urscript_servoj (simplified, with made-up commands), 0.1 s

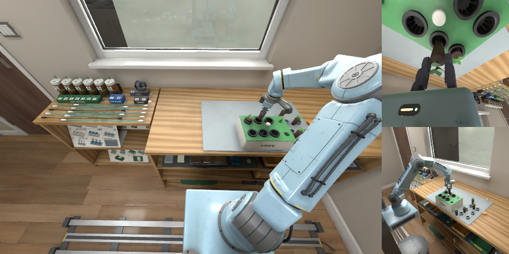R joints 46 36 37 98 -42 64 -68, 542 -183 185, 0 1 -100, -78 63 1, 28. Torso joints 496. Base. Camera 16 187 698, 63 2 -78, 3 -100 0
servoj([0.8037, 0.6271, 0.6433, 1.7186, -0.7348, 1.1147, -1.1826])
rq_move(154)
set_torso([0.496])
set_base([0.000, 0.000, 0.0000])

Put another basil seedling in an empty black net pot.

servoj([0.8032, 0.6307, 0.6413, 1.7203, -0.7357, 1.1085, -1.1798])
rq_move(171)
